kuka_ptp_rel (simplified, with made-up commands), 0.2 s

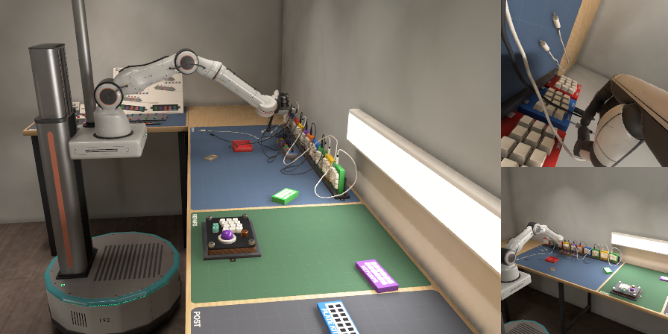R joints -4 62 64 -56 -66 -10, 930 265 135, 91 35 -22, -34 94 6, 0, tips 24 53 156, 27 75 158, 9 64 89, -15 61 79, -32 60 72. Torso joints 498. Base. Camera 420 -1955 659, 12 93 -35, 99 -12 1

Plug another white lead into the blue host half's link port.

PTP_REL {A1 0.04, A2 0.12, A3 0.02, A4 0.08, A5 -0.08, A6 -0.12}
